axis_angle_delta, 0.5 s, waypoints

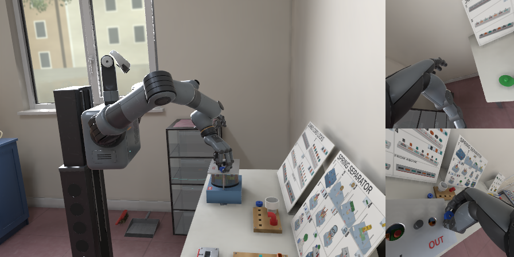R 512 -114 149, 0 -1 -100, 65 -76 1, 19, tips 16 29 124, 25 65 124, 6 65 124, -13 40 61. L 461 330 213, 0 0 -100, -96 -28 -1, 96, tips 17 32 109, 31 -126 110, 6 -127 111, -20 -126 107. Base. Camera 479 -1294 573, -7 97 -22, 100 6 -5

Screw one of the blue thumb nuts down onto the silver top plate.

right position: 0.1 -0.2 0.0; rotation: -0.01 0.00 -1.00 59.9; gripper: 0.4; thumb: 0.3 1.6 -0.5; index: -0.1 -0.6 -0.2; middle: 0.0 -0.7 -0.3; ring: 0.0 0.1 -0.3
left position: 0.0 -0.1 0.0; thumb: 0.0 0.0 0.0; index: 0.0 0.0 0.0; middle: 0.0 0.0 0.0; ring: 0.0 0.0 0.0
